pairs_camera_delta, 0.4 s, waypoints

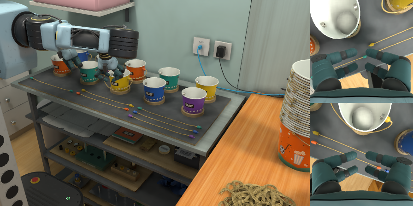R -198 -104 1373, 6 71 70, 99 4 -12, 15, tips 19 -16 109, 19 15 109, -19 16 109, -19 -15 109. L -387 -162 1470, 18 75 63, 57 45 -69, 15, tips 19 16 109, 19 -15 109, -19 -15 109, -19 16 109. Base. Camera 707, 1 -87 -50

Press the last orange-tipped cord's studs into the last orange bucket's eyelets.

R: position x=+40 y=+60 z=-38 rotation rx=-8.6 ry=-37.4 rz=-24.1 grip=+1 thumb thumb_x=+0 thumb_y=+0 thumb_z=+0 index index_x=+0 index_y=+0 index_z=+0 middle middle_x=+0 middle_y=+0 middle_z=+0 ring ring_x=+0 ring_y=+0 ring_z=+0 | L: position x=+40 y=+59 z=-40 rotation rx=-3.1 ry=+33.9 rz=+29.4 grip=+1 thumb thumb_x=+0 thumb_y=+0 thumb_z=+0 index index_x=+0 index_y=+0 index_z=+0 middle middle_x=+0 middle_y=+0 middle_z=+0 ring ring_x=+0 ring_y=+0 ring_z=+0 | base forward=+0 left=+0 turn_left=+0.0
